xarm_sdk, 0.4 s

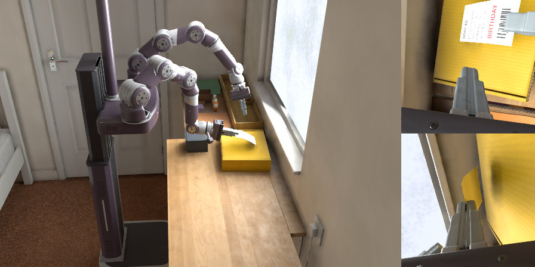R 529 -5 137, 98 -7 -19, -19 0 -98, 0. L 584 87 204, 21 -34 -92, -96 8 -25, 0. Base. Camera 229 -1777 1209, 6 86 -51, 100 -7 0
right.set_servo_cartesian([529.5, -5.4, 136.9, -100.9, -0.8, -94.0])
right.set_gripper_position(3)
left.set_servo_cartesian([583.6, 86.5, 204.5, -164.6, -18.1, -99.5])
left.set_gripper_position(0)
base.move(0.0, 0.0, 0.0)

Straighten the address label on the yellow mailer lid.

right.set_servo_cartesian([533.1, -5.7, 130.4, -102.3, -0.8, -94.0])
right.set_gripper_position(15)
left.set_servo_cartesian([597.2, 60.3, 187.5, -165.2, -14.4, -98.8])
left.set_gripper_position(18)
base.move(0.0, -0.1, 0.0)
